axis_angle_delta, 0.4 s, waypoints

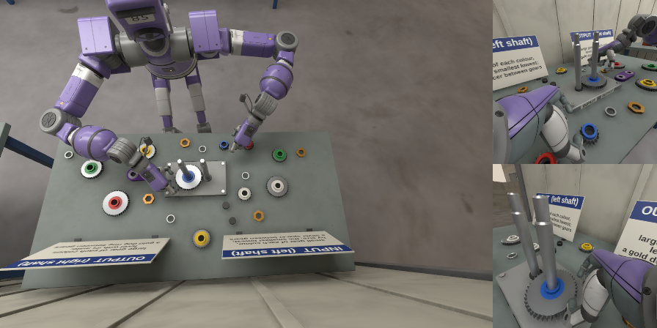R 577 -17 59, -12 47 -87, 97 25 0, 29, tips 16 17 107, 16 77 108, 6 43 74, -10 40 66. L 450 223 62, -19 -44 -88, -92 39 0, 28, tips 16 -17 107, 16 -77 108, 6 -43 74, -10 -40 66. Base. Camera 874 152 944, -33 12 -93, 19 98 6

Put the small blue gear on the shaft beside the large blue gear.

right gripper: 2.8; thumb: 0.0 0.0 0.0; index: 0.1 0.0 0.0; middle: 0.0 0.0 0.0; ring: 0.0 0.0 0.0
left position: -1.3 -3.3 -4.3; rotation: -0.57 0.81 -0.16 0.5; gripper: 2.7; thumb: 0.0 0.0 0.0; index: 0.0 0.0 0.0; middle: 0.0 0.0 0.0; ring: 0.0 0.0 -0.1
base: 0.0 0.0 0.0
